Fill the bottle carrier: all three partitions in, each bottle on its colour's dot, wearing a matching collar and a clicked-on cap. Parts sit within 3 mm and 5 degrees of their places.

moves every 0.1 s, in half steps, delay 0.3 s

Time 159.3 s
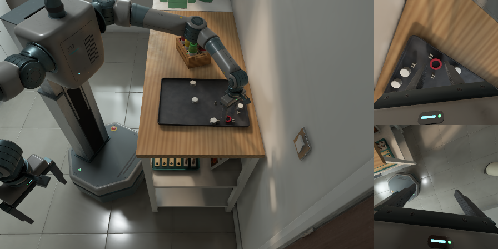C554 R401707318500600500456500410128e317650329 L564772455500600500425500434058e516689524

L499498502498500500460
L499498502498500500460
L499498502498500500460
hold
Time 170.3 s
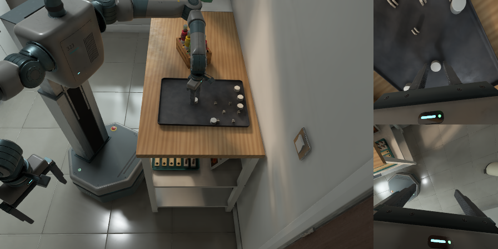C554 R401707318500600500456500410128e317650329 L522774485500600500452500412047e511687568

L500494502
L499476502
L499452506
L498428525
L497412550
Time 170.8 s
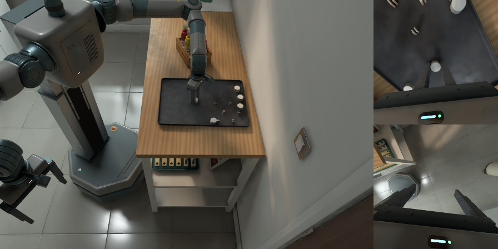C554 R401707318500600500456500410128e317650329 L522774485500600500452500412032e511686568

L497410583e472450574
L498416603e459452596
L497426618e450458600
L496430624
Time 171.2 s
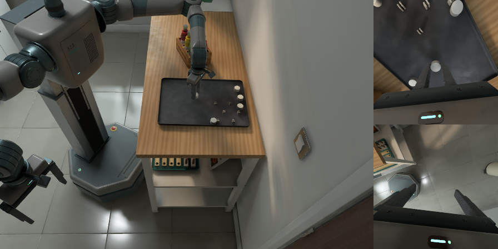C554 R401707317500600500456500410128e317650329 L522762490500600499452500412032e509680576

L496430624
L498430624
L496430624
L498430624
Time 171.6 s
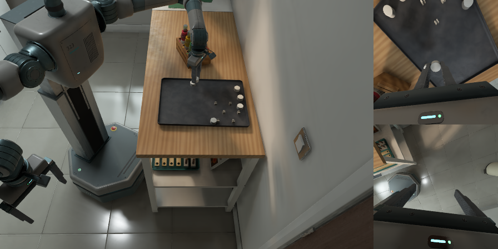C554 R401707318500600500456500410128e317650329 L521750509500600499452499412032e499673594

L496430624
L496430622
L496432624
L497434626
